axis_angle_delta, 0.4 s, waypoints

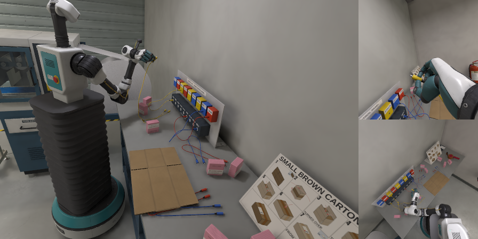R 343 -383 493, 33 -84 -42, -66 -53 53, 0, tips 17 37 105, 19 57 108, 7 43 65, -9 41 59, -21 38 54. Base. Camera -700 -1125 764, 79 40 -47, 50 -86 9

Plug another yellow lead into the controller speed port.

position: -5.7 -8.0 -11.5; rotation: -0.43 0.49 0.76 9.4; thumb: 0.4 2.4 -1.7; index: 0.6 -2.5 -2.1; middle: 0.0 0.0 0.0; ring: 0.0 -0.1 0.0; little: 0.1 0.1 0.0
base: 0.0 0.0 0.0
